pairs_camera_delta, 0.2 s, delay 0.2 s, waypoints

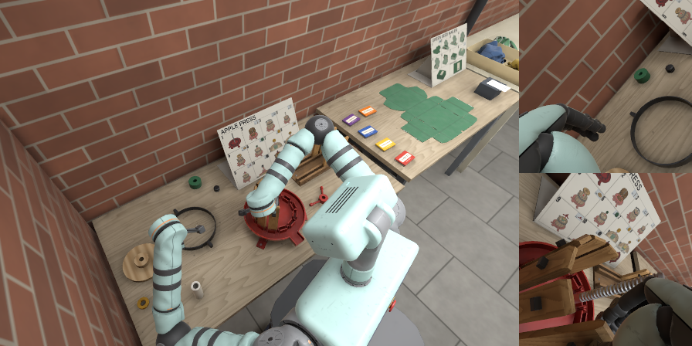R 54 127 1039, 27 65 71, 15 -76 64, 7, tips 13 27 105, 19 46 106, 4 47 105. L -258 190 906, 2 64 77, 49 67 -56, 81, tips 13 10 103, 18 -89 104, 3 -90 105. Base. Camera 1092, 3 -65 -76

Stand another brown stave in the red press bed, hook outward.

R: position x=+0 y=+2 z=+3 rotation rx=-0.1 ry=-0.3 rz=+0.1 grip=-7 thumb thumb_x=+2 thumb_y=+12 thumb_z=-3 index index_x=-2 index_y=-9 index_z=-4 middle middle_x=+0 middle_y=-2 middle_z=-2 | L: position x=+0 y=+0 z=+0 rotation rx=+0.1 ry=+0.0 rz=+0.1 | base forward=+0 left=+0 turn_left=+0.0
